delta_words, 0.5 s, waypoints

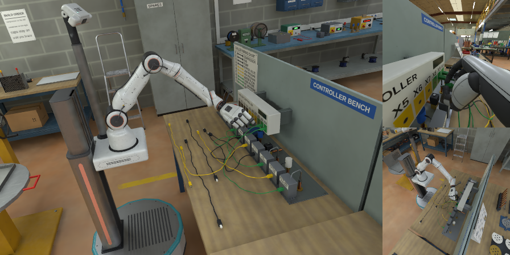R 268 722 1307, 68 72 -14, 20 -37 -91, 0, tips 23 53 154, 27 82 157, 9 65 88, -14 62 79, -31 60 71. Base. Camera 912, -5 47 88, 99 11 0

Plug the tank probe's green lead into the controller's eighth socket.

R left 4 near 2 tipaway 2 ccw 3 tipright 6t502511495i501488494m500500500r499500499l501499500 B500500500
